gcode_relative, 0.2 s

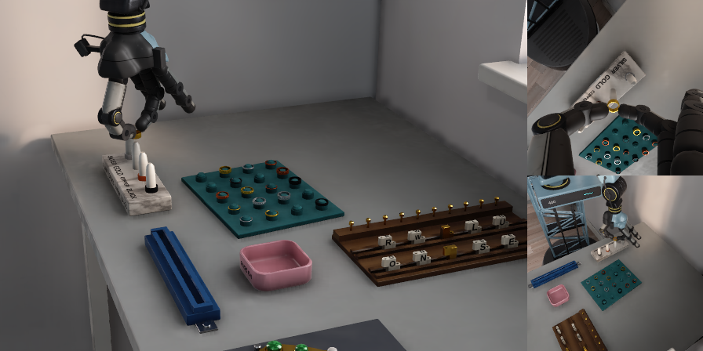R 460 185 872, 3 3 -100, 63 78 4, 14, tips 0 -22 158, 30 117 163, 0 15 160, -30 120 161. Base. Camera 376 -1213 1390, 19 90 -40, 98 -21 0

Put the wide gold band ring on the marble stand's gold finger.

G91 G1 X0.0 Y0.2 Z-3.1 A0.0 B0.0 C0.0 S11.0
